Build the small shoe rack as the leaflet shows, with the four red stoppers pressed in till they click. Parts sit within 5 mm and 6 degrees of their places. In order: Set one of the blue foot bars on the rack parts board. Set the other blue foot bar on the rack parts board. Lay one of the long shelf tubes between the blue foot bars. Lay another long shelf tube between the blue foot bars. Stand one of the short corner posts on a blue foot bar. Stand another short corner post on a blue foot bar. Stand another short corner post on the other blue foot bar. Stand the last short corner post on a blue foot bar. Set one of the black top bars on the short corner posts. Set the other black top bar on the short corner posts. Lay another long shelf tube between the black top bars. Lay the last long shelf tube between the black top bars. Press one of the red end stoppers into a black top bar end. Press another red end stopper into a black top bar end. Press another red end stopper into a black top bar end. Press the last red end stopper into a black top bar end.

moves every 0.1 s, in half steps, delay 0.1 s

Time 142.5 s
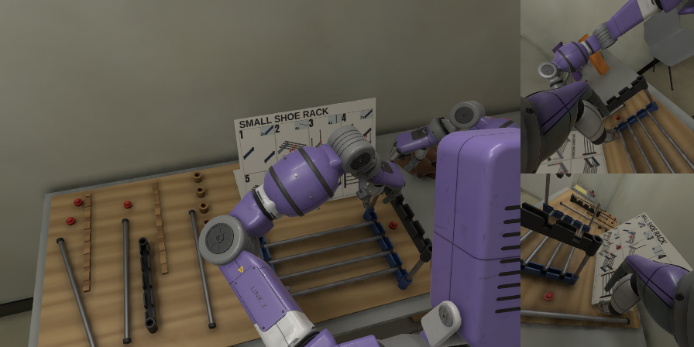C550 R605702427500600500400500508011t515528624i515565626m507543574r490540566e667667368 L572676378501600504403502476018t515476625i515430625m507457574r490460566e488661339

L375512476504500503500
L375524476
L376534478504500503500
L378540478e447516404
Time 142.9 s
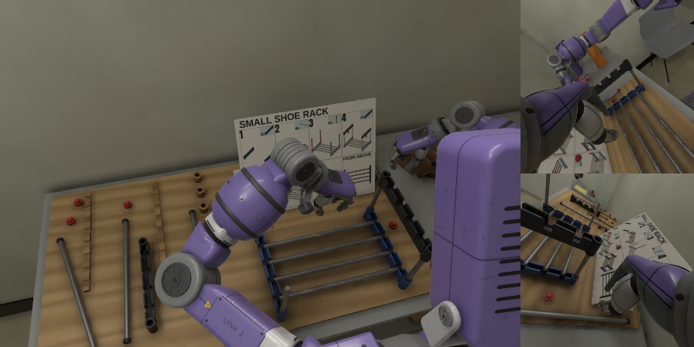C550 R605702427500600500400500508011t515528624i515565626m507543574r490540566e667667368 L542678373500600508403502476018t515476625i515430625m507457574r490460566e470665321

L377546477502498503500e451506399
Re502496499 L376546475504498503500
L380544477504500503500
L377544477504500503500
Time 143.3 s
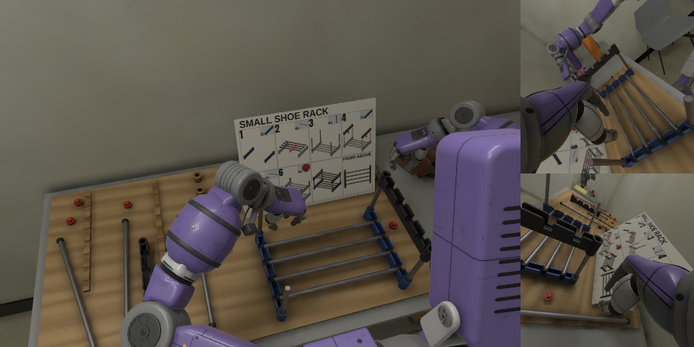C550 R605702427500600500400500508011t515528624i515565626m507543574r490540566e667667368 L516687368499599511403501475018t515476625i515430625m507457574r490460566e460667300

L379546476504500503500
L382544476504498503500
L380544477504498503500
L380544477505500504500
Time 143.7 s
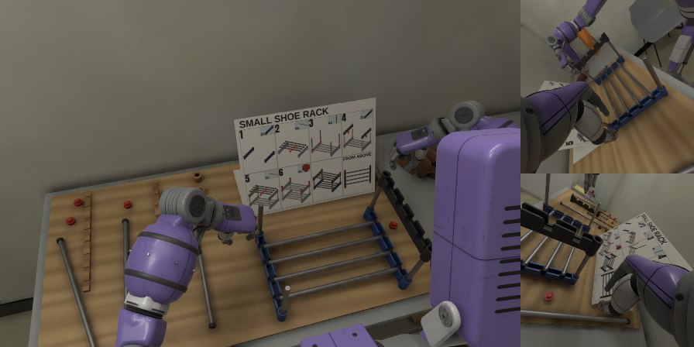C550 R605702427500600500400500508011t515528624i515565626m507543574r490540566e668666368 L490697363498599515403501475018t515476625i515430625m507457574r490460566e457666283

L380544477505500504500
L380544477
L380544477504500503500
L380546477505500504500
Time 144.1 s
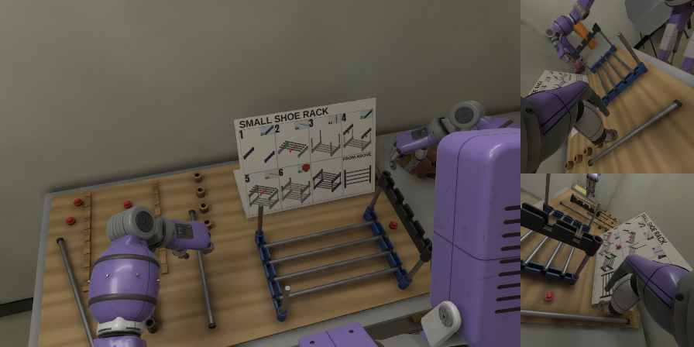C550 R605702427500600500400500508011t515528624i515565626m507543574r490540566e668666368 L464706358496598518403501474018t515476625i515430625m507457574r490460566e456665276

L387546478505498504500e501510518
L401546482e504514528
L424542487502500503500e504514532
L455534493
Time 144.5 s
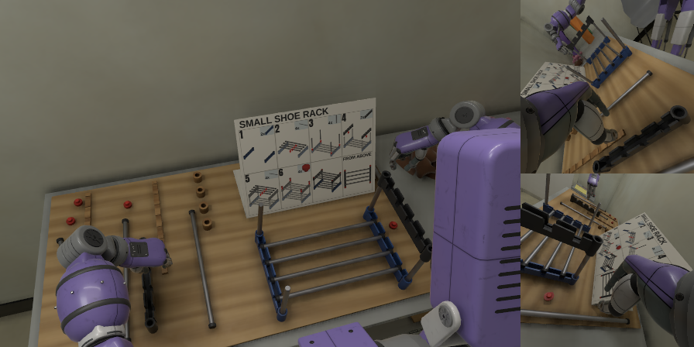C550 R605702427500600500400500508011t515528624i515565626m507543574r490540566e668666368 L440716353495598521404501473018t515476625i515430625m507457574r490460566e457668279

L483522498
L496512500
hold
L501500502
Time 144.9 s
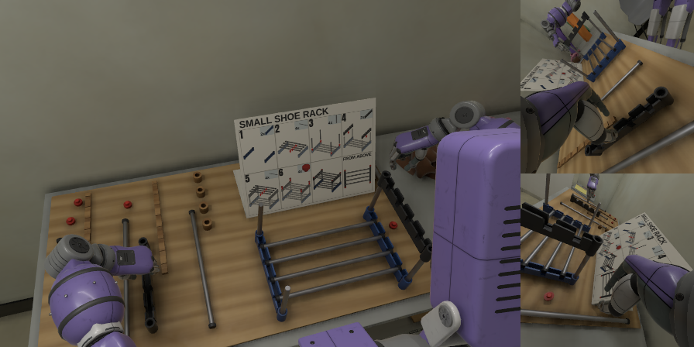C550 R606702427500600500400500508011t515528624i515565626m507543574r490540566e668666368 L434721352494598521404500474018t515476625i515430625m507457574r490460566e457670283

hold
hold
L500500500
L500508500
L500516500
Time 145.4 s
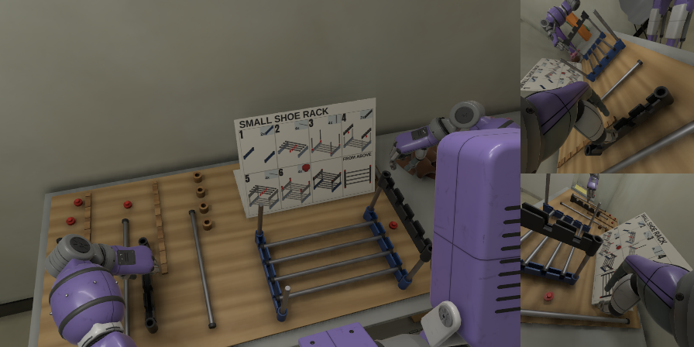C550 R605702427500600500400500508011t515528624i515565626m507543574r490540566e668666368 L434721352494598521404500474018t515476625i515430625m507457574r490460566e457670283

L500528500
L498536501
L499536503502500499500
L501532502
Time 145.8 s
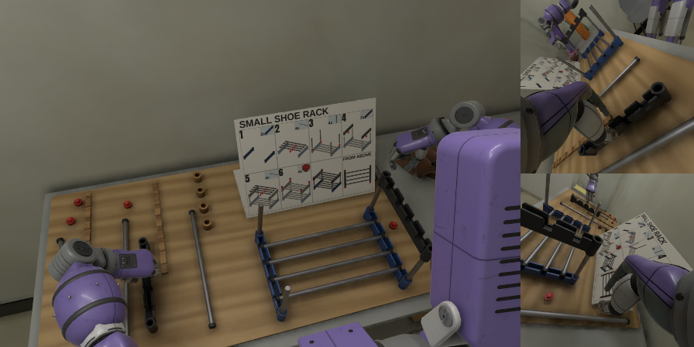C550 R605702427500600500400500508011t515528624i515565626m507543574r490540566e668666368 L434726352494598521404500474018t515476625i515430625m507457574r490460566e458672284

L500520500
L499512498
L500506500
hold
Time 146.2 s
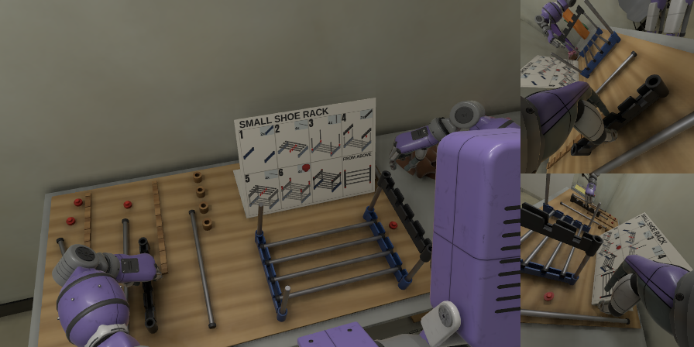C550 R605702427500600500400500508011t515528624i515565626m507543574r490540566e667666368 L434731352494597522404500474018t515476625i515430625m507457574r490460566e458674285

hold
L500500500
Lt500496500i500503500
Lt500494500i500505500
Li500505500
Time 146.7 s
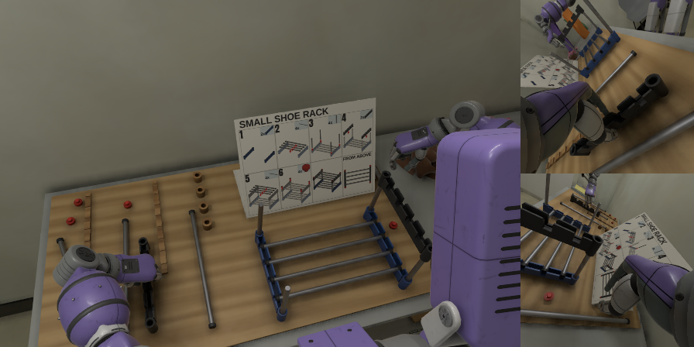C550 R605702427500600500400500508011t515528624i515565626m507543574r490540566e668666368 L434731352494597522404500474015t515474625i515432626m507457574r490460566e458674285

Lt500495500i500506500
Lt500495500i501506500
Lt500499500i500502500
Lt500494498i501508498m500500499
Lt501487495i502514495m500500497r500500497
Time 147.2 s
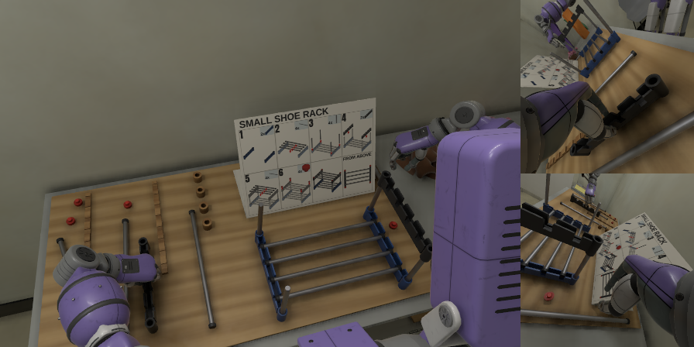C550 R605702427500600500400500508011t515528624i515565626m507543574r490540566e668666368 L434731352494597522404500474009t515470625i515436626m507457574r490460566e458674285

Lt501482494i503518493
L500494500m500500497r500500497
L503486501m500500497r500500497
L514470501m500500497
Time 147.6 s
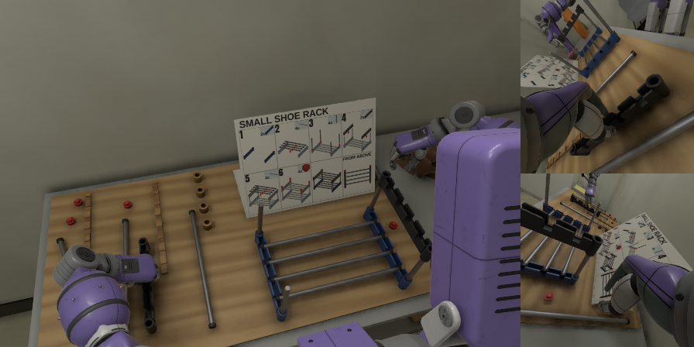C550 R605702427500600500400500508011t515528624i515565626m507543574r490540566e667666368 L434731352494597522404500474007t515470624i516438625m507457571r490460563e458674285

L531458503i503516495m500500497r500500497
L559444504
L584438506t502482494m500500497r500499497
L601434508
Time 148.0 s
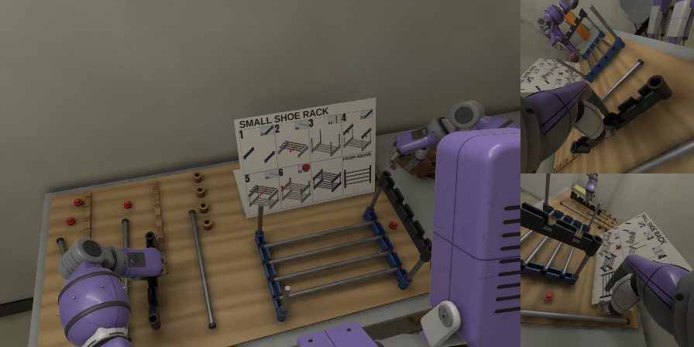C550 R605702427500600500400500508011t515528624i515565626m507543574r490540566e667666368 L441723353494597522404500474007t515469624i517438625m507456568r490460559e457670278

L611432511m500500497r500499498
L614432512
L610434512499500498500
L611434511t503483495m500499499r500498499e498488505
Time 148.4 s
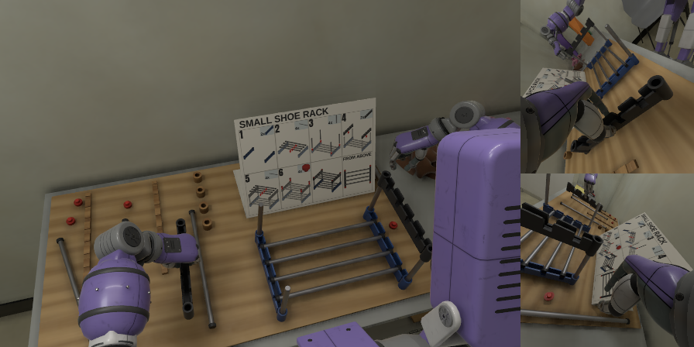C550 R605702427500600500400500508011t515528624i515565626m507543574r490540566e667666368 L463709355493597522404499474007t515469624i517437626m507456564r490459557e456664271

L611432511e499494514
L610432512e498498526
L612432513
L612434513
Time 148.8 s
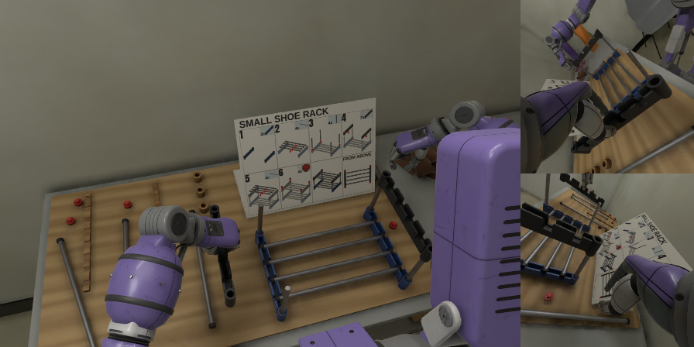C550 R605702427500600500400500508011t515528624i515565626m507543574r490540566e667666368 L486695357493598521404499474007t516469624i517437626m507455563r490457556e456662273

L607440512
L584460508
L565478505
L539496504502502499500
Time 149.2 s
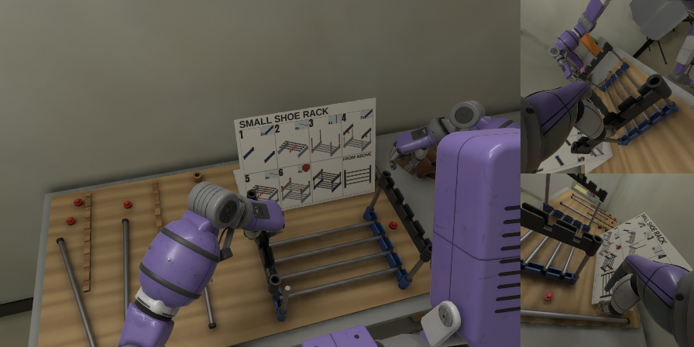C550 R606702428500600500400501508011t515528624i515565626m507543574r490540566e667666368 L508683360493598521404499474007t516469624i517437626m507455563r490457556e457664286

L517508502
hold
hold
hold
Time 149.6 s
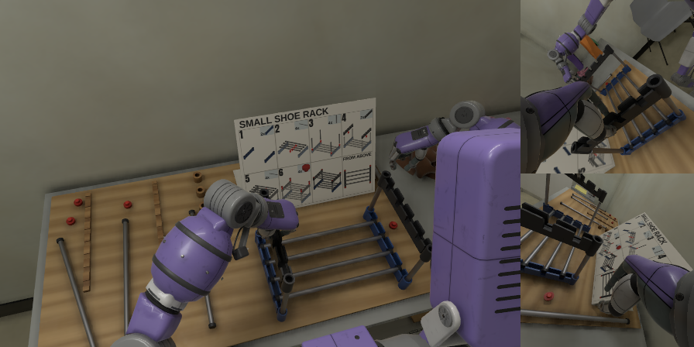C550 R605702427500600500400500508011t515528624i515565626m507543574r490540566e667666368 L513683360494597522403500474007t516469624i517437626m507455563r490457556e457665289

Lt503483495r500502501
hold
hold
Lr500502501
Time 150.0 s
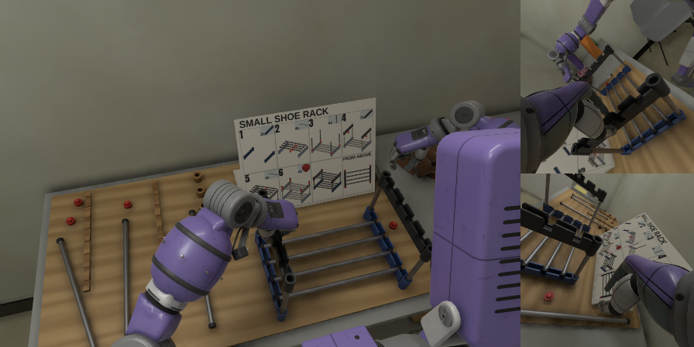C550 R605702427500600500400500508011t515528624i515565626m507543574r490540566e668666368 L513683360494597522403500474007t517469624i517437626m507455563r490458556e457665289

hold
Lr500502501
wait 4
L498502501
L498502501502500499500
L498504501503500496500
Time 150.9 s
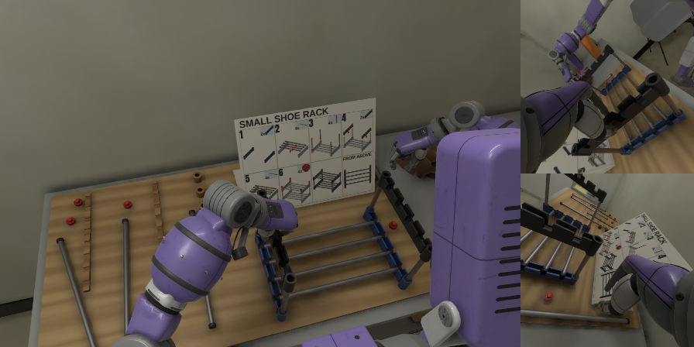C550 R605702427500600500400500508011t515528624i515565626m507543574r490540566e668666368 L513684360494597522403500474007t517469624i517437626m507455563r490461558e457665289

L501506502
L500508500502500499500
L500510500
L500510500
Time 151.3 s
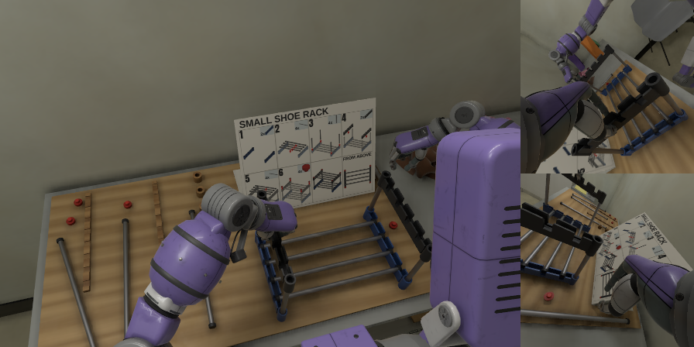C550 R605702427500600500400500508011t515528624i515565626m507543574r490540566e668666368 L513685361496597523403502474007t517469624i517437626m507455563r490461558e457666288

L500510500
L500510500
L500512500
L500512500
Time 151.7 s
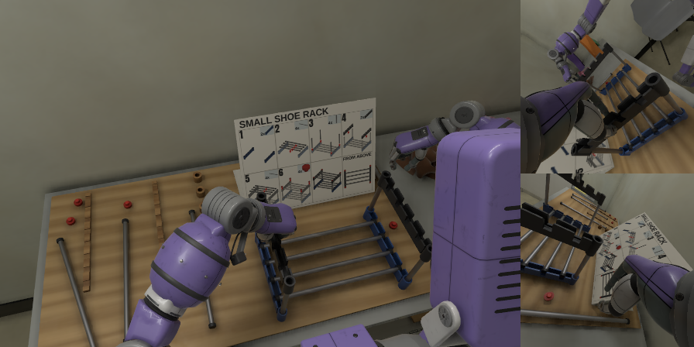C550 R605702427500600500400500508011t515528624i515565626m507543574r490540566e668666368 L513687361496597524403502474007t517469624i517437626m507455563r490461558e457666287

L500510500
L500510500
L500510500
L500508500
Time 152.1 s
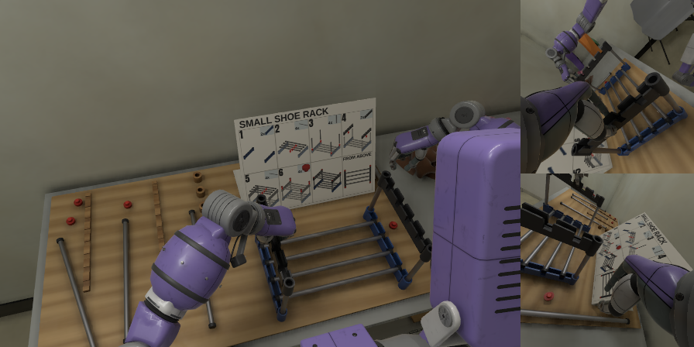C550 R605702427500600500400500508011t515528624i515565626m507543574r490540566e668666368 L513690361496597524403502474007t517469624i517437626m507455563r490461558e457667286

hold
L500502500
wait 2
Lt501491498i501509498r500501500
Lt501500500i500501500r500499500
Lt500501500i500499500r500499500
L500502500t500502500i500499500
Lt500502500i500498500r500501500
Lt500502500i500498500
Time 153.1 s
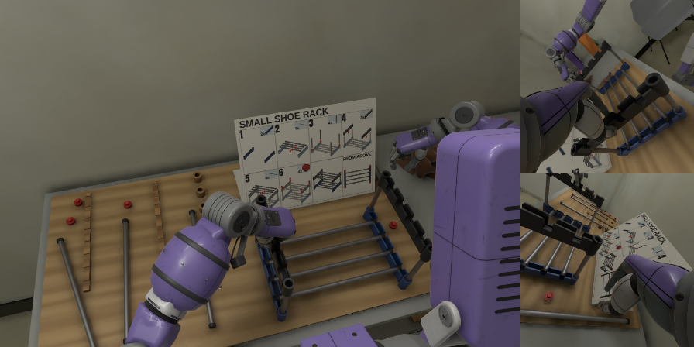C550 R605702427500600500400500508011t515528624i515565626m507543574r490540566e668666368 L513691361496597523403502474010t517471625i517435626m507455563r490460558e457667286

Lt500503500i500497500
Lm500501504r500500503
Lt499501500i499499500m500501507r500500505
Li499500499m500501507r500499506
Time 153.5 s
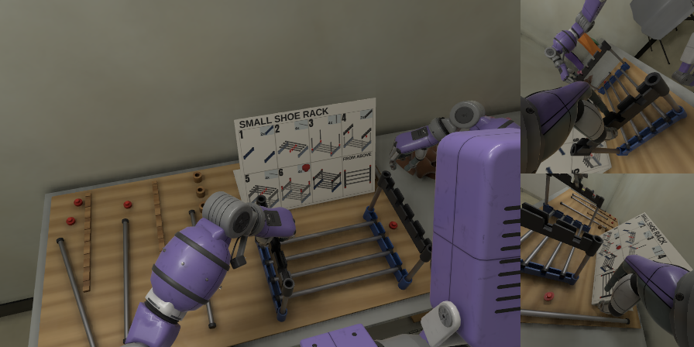C550 R605702427500600500400500508011t515528624i515565626m507543574r490540566e668666368 L513691361496597523403502474015t516474625i517432626m507456564r490461558e457667286

L500496500t499500500i499500499m499500506r500499505
L500488500m499500502r500499503
L500472500m500500502
L496452500503500501500m500500502
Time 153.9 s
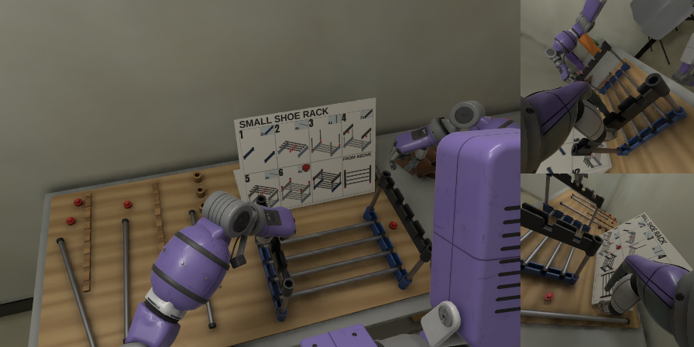C550 R605702427500600500400500508011t515528624i515565626m507543574r490540566e668666368 L513690361496597524403502474014t516474625i516432625m506457572r490460565e457667286

L481442503505500502500
L459444504506500503500
L436474508506500503500e494482473
L416514510509500504500
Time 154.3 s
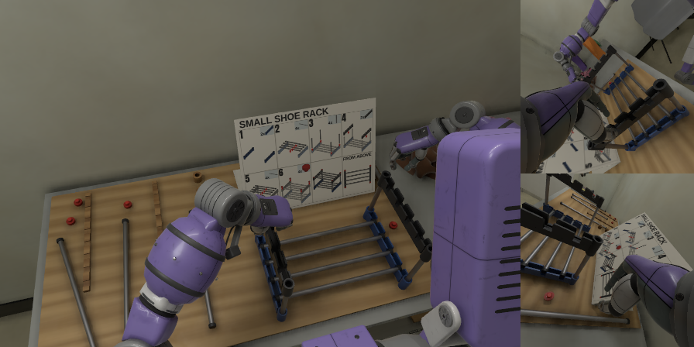C550 R606702427500600500400500508011t515528624i515565626m507543574r490540566e668666368 L509679361495596527403502475015t516474625i516432625m506457574r490460565e457664287

L410554511511500503500
L415584511512500505500
L422600509512498505500
L427606508512498505500
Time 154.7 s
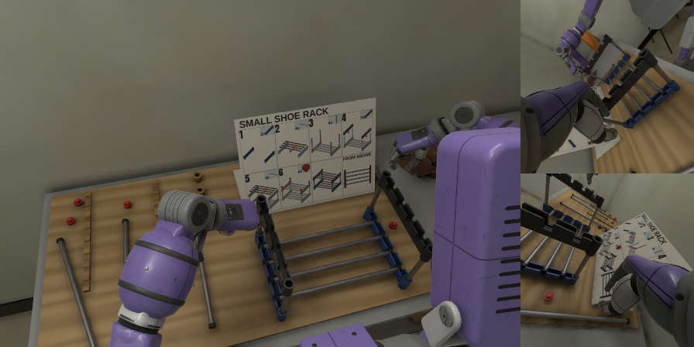C550 R605702427500600500400500508011t515528624i515565626m507543574r490540566e667666368 L491688364492594534403501475015t515474625i516432625m506457574r490460565e456663277

L427604508512500505500
L429604507510500506500
L433602507509500504500
L445594508509500504500
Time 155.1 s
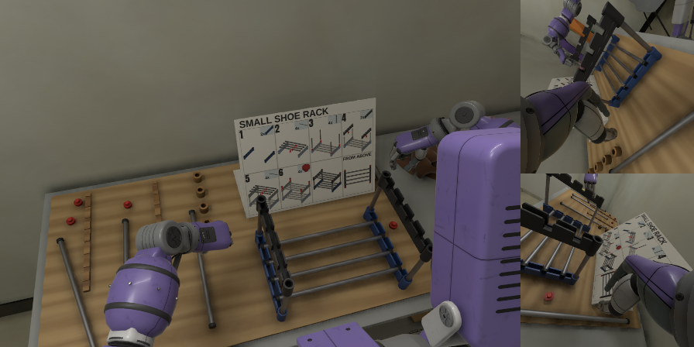C550 R605702427500600500400500508011t515528624i515565626m507543574r490540566e668666368 L476710366490591541403501474015t515474625i516432625m506457574r490460565e456664270

L464570506506500503500
L482544501
L493522499
L498508501
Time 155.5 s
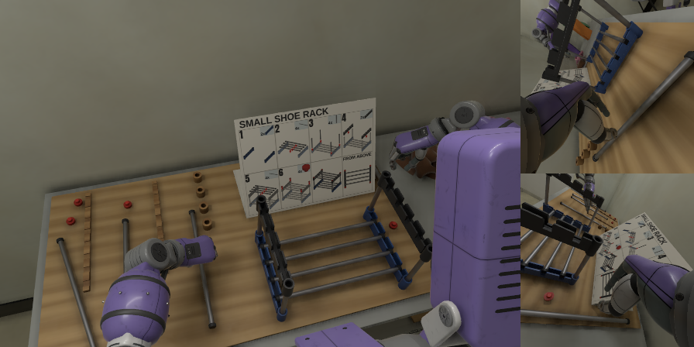C550 R605702427500600500400500508011t515528624i515565626m507543574r490540566e667666368 L467725367488589545403500474015t515474625i516432625m506457574r490460565e457669271

hold
hold
hold
L500508500t500498500i500501500
L500516500t500493499i500505499m500500499r500499499
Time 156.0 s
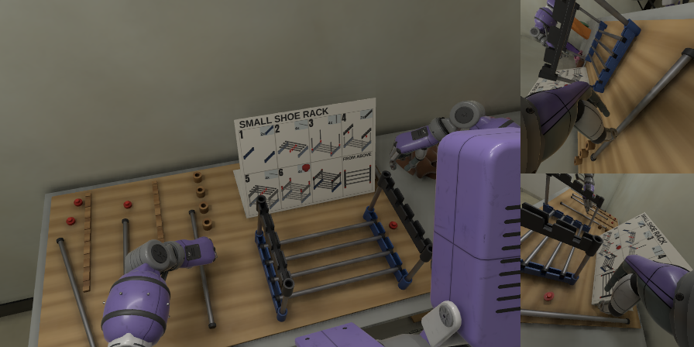C550 R605702427500600500400500508011t515528624i515565626m507543574r490540566e667666368 L467727367488589545403500474015t515474625i516432625m506457574r490460565e457669271

L500528500503500501500t500498500i500501500m500499500r500500501e499502503
L500536500t500495499i500504499m500500499r500499500
L498534501t499503500i499499500m500500501r500500501
L500530500m500500501
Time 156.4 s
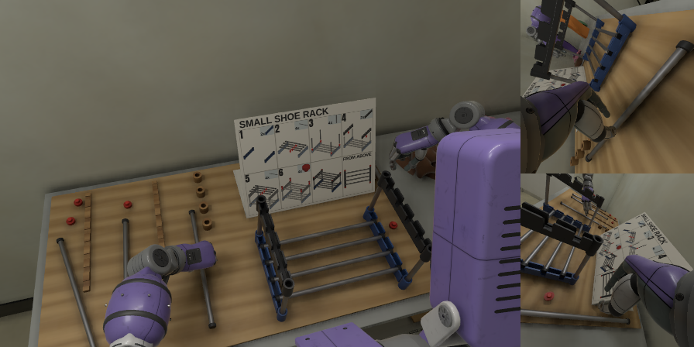C550 R605702427501600500400501508011t515528624i515565626m507543574r490540566e667667368 L467732367487588546403500474009t516470624i516435625m506457573r490460566e457670272

L500524500
L502514499
L500506500
L500502500
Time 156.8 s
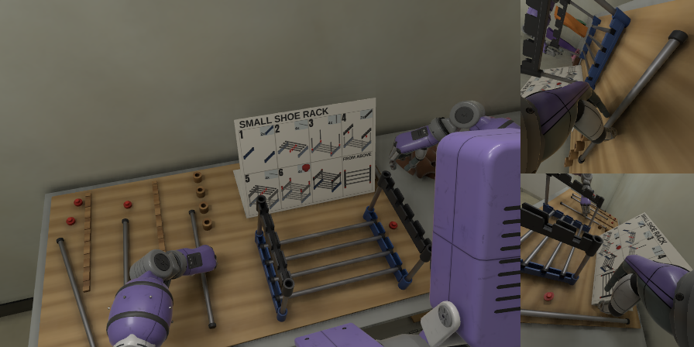C550 R605702427500600500400500508011t515528624i515565626m507543574r490540566e668666368 L467737367488588546403500474012t515473624i515434625m506457574r490460566e457672273

hold
hold
Lt500495500i500503500
hold
Lt500495500
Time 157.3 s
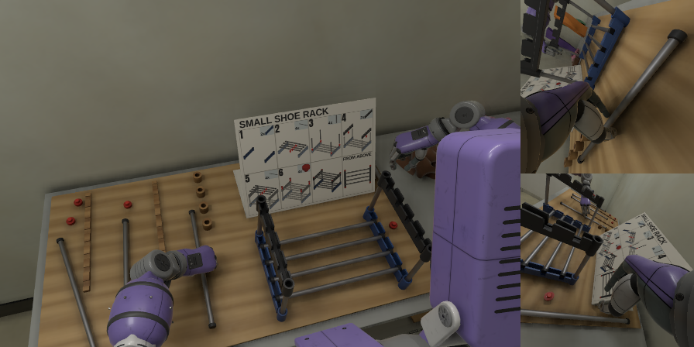C550 R605702427500600500400500508011t515528624i515565626m507543574r490540566e668666368 L467737367488588546403500474011t515472624i515434625m506457574r490460566e458672273

Lt500496500i500503500
Lt500496500i500503500
Lt500496500i500503500
Lt500496500i500503500
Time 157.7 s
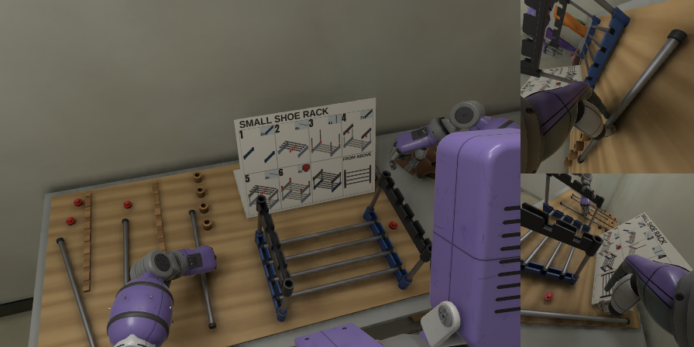C550 R605702427500600500400500508011t515528624i515565626m507543574r490540566e668666368 L467737367487588546403500474004t515466624i515438625m506457574r490460566e458672273

Lt500501500i500504500
Lt500497499i500503499
Lt501490497i501509497m500500497r500500498
Lt502483494i502514495r500500497
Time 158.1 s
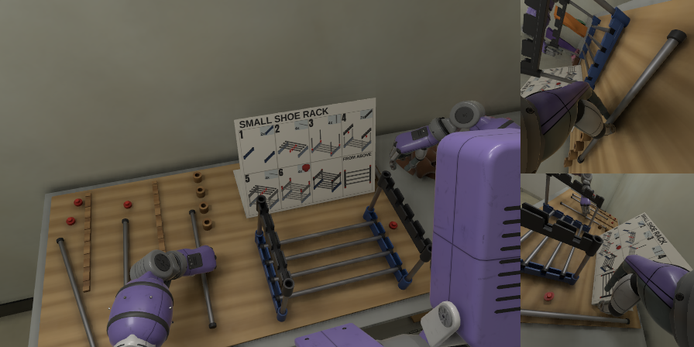C550 R605702427500600500400500508011t515528624i515565626m507543574r490540566e668666368 L467737367488588546403500474002t515465624i516440625m506457574r490460566e458672273

Lt502483494m500500497r500500497
L500496500t502483494i503515495m500500497r500500497
L500492500t502484494m500500497r500500497
L503476501500502500500i503515494m500500497r500500497
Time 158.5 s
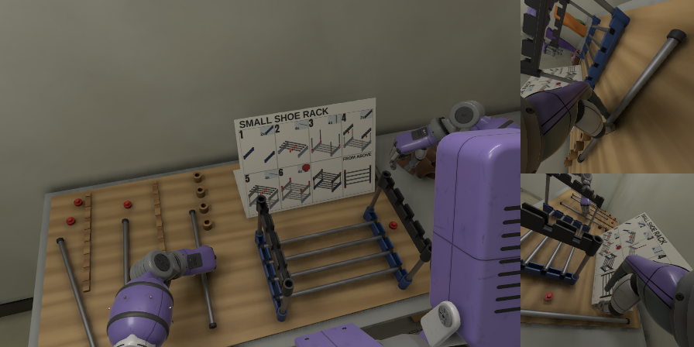C550 R605702427500600500400500508011t515528624i515565626m507543574r490540566e668666368 L467737367488588546403500474000t515463624i516440625m506456571r490460563e458672273

L509454500497506499500i502516494m500500497r500499497
L517430497494514501500
L528408496492524502500m500500497r500499497
L537392496489532501500
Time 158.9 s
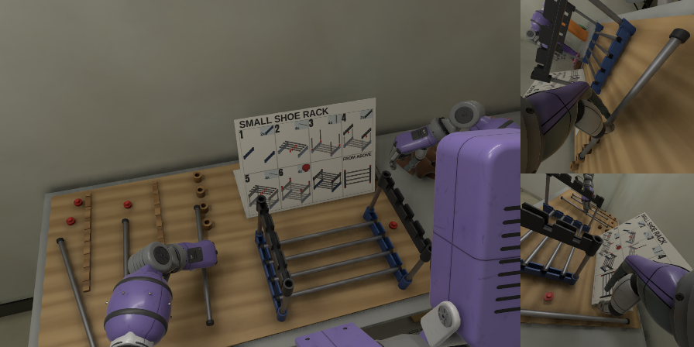C550 R605702427500600500400500508011t515528624i515565626m507543574r490540566e667666368 L469728367490589545402499479000t515462624i516440625m506456567r490459559e457670273

L543382495489536501500m500500497r500499498
L545378495489540501500e500488553
L545376495489540501500e503490567
L545378495490540499500m500499499r500499499e507490574
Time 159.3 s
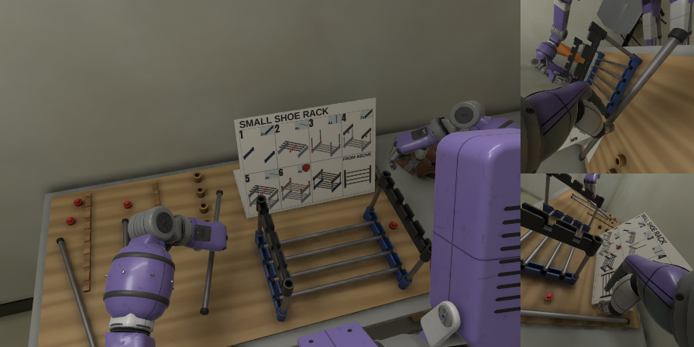C550 R605702427501600500400501508011t515528624i515565626m507543574r490540566e667666368 L478704366499592540400497505000t515462624i516440625m507456564r490458556e457667279

L548378496492542498500e512486583
L553396509493540499500e519482597
L563418527495542498500e529480605
L577448544496542497500e535468604
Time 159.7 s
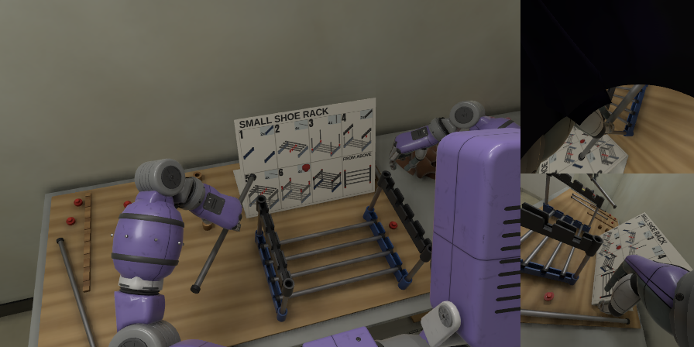C550 R605702427501600500400501508011t515528624i515565626m507543574r490540566e667666368 L488679365510594534406498533000t515462624i516440625m507455563r490457555e459664296

L588472556496542497500e542464596
L594490542498540497500e542476584
L595498507500540496500e533498555
L598500471502540495500e520508532
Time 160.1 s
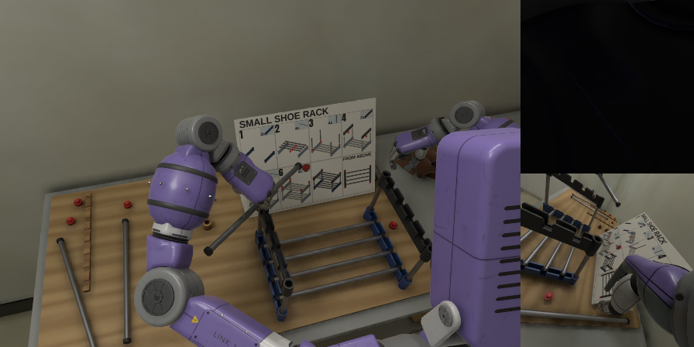C550 R606702428501600500400501508011t515528624i515565626m507543574r490540566e668666368 L506672374521594526420501560000t515462624i516440625m507455563r490457555e467659316

L600500440503540494500t503485495e509514511
L602504428502540492500e507518508
L603508429504540491500
L606518444504538491500
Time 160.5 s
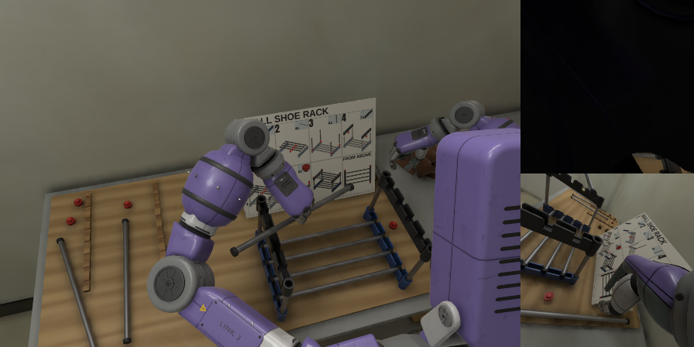C550 R605702427500600500400500508011t515528624i515565626m507543574r490540566e667666368 L528672364531593520441502581000t515462624i516440625m507455563r490457555e470661321

L611528461506538490500
L605536474506536490500e543528545
L586542482504528491500
L556538490503518494500
